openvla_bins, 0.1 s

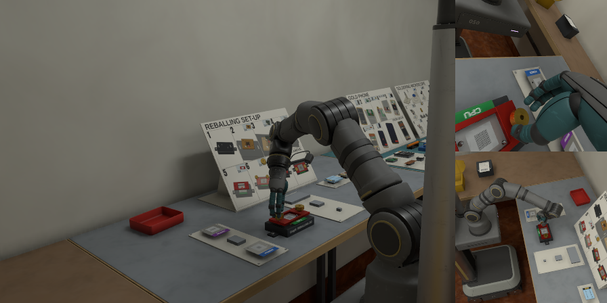R 138 159 1163, 4 97 23, -35 23 -91, 32, tips 13 17 104, 17 61 105, 4 61 105. Base. Camera 487, -5 -97 -23

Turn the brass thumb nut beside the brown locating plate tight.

128 129 129 127 104 122 99 128 128 128 128 128 128 128 128 128 128 128 128
